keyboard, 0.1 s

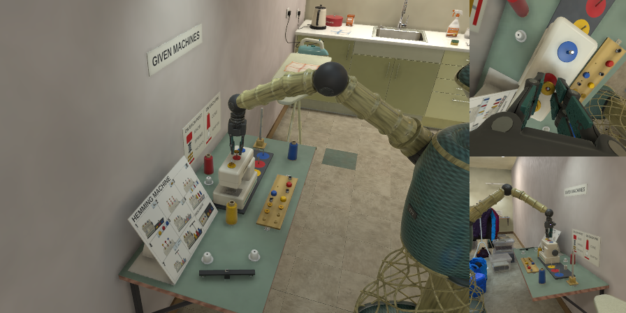R 25 919 1517, 0 100 0, 100 0 -8, 23. Base. Camera 1933, 1 54 84, 100 -2 0

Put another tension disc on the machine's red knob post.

> f9 x23
